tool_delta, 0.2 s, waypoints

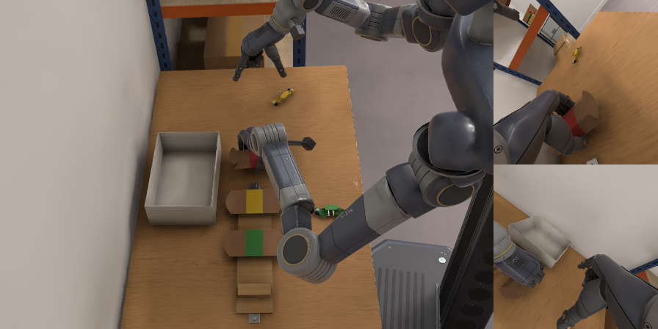R -24 1040 1173, 1 100 -10, -100 0 -6, 72, tips 15 -12 123, 16 106 124, 7 43 74, -10 40 66, -22 39 59. L -37 1220 1050, -20 98 1, 6 2 -100, 41, tips 16 -16 124, 21 -73 125, 4 -70 124, -12 -78 121, -28 -75 109. Base. Camera 1993, -4 76 65, 100 5 0

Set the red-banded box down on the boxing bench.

R489500505500490500501t500499500i500500500m500500499r500500500l500500499 L502501506500500500485t499484498i500511498m500502500r500503499l501501500 B500500500
